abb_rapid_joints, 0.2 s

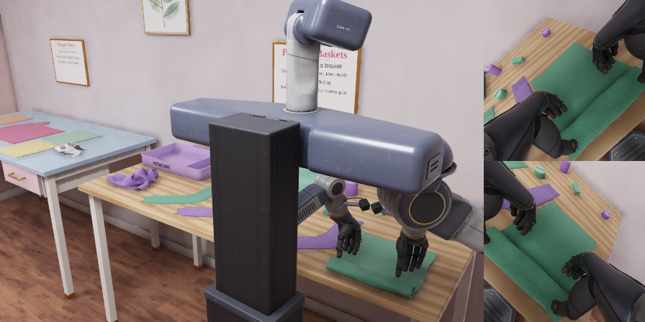R joints 44 59 -100 104 43 -72 54, 423 -87 55, -27 2 -96, 94 23 -26, 55, tips 15 12 124, 21 82 126, 4 83 125, -12 83 121, -27 84 110. L joints -4 11 -18 107 1 -94 17, 413 75 56, -26 -5 -96, -96 11 25, 56, tips 15 -11 125, 21 -82 125, 4 -82 125, -12 -83 122, -28 -84 110. Torso joints 609. Base. Camera -668 -458 751, 71 62 -32, 65 -76 -2
T_ROB_R: MoveAbsJ [44.3,59.0,-99.9,104.3,42.6,-72.1,53.7], vmax, fine, tool0;
T_ROB_R: g_MoveTo 55.5;
T_ROB_R: Set_thumb [15.3,11.9,124.2];
T_ROB_R: Set_index [21.0,82.3,125.5];
T_ROB_R: Set_middle [3.8,82.5,125.4];
T_ROB_R: Set_ring [-12.3,82.7,121.5];
T_ROB_R: Set_little [-27.4,84.0,109.6];
T_ROB_L: MoveAbsJ [-3.5,10.8,-17.7,106.5,1.1,-94.1,17.5], vmax, fine, tool0;
T_ROB_L: g_MoveTo 55.7;
T_ROB_L: Set_thumb [15.1,-11.4,124.8];
T_ROB_L: Set_index [21.3,-82.2,125.4];
T_ROB_L: Set_middle [3.7,-81.9,125.1];
T_ROB_L: Set_ring [-12.4,-82.6,122.0];
T_ROB_L: Set_little [-27.8,-84.2,109.6];
Set_torso [609.2];
Set_base [0.0,0.0,0.0];

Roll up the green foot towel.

T_ROB_R: MoveAbsJ [47.1,57.9,-102.6,109.1,36.1,-71.7,56.8], vmax, fine, tool0;
T_ROB_R: g_MoveTo 55.8;
T_ROB_R: Set_thumb [15.4,11.5,124.2];
T_ROB_R: Set_index [21.0,82.5,125.5];
T_ROB_R: Set_middle [3.8,82.7,125.4];
T_ROB_R: Set_ring [-12.3,82.5,121.4];
T_ROB_R: Set_little [-27.5,84.4,109.6];
T_ROB_L: MoveAbsJ [-3.8,6.8,-18.5,110.9,-2.1,-90.9,17.5], vmax, fine, tool0;
T_ROB_L: g_MoveTo 56.0;
T_ROB_L: Set_thumb [15.2,-10.9,124.8];
T_ROB_L: Set_index [21.3,-82.5,125.4];
T_ROB_L: Set_middle [3.7,-82.1,125.1];
T_ROB_L: Set_ring [-12.4,-82.9,122.0];
T_ROB_L: Set_little [-27.8,-84.4,109.5];
Set_base [0.0,-0.1,0.0];
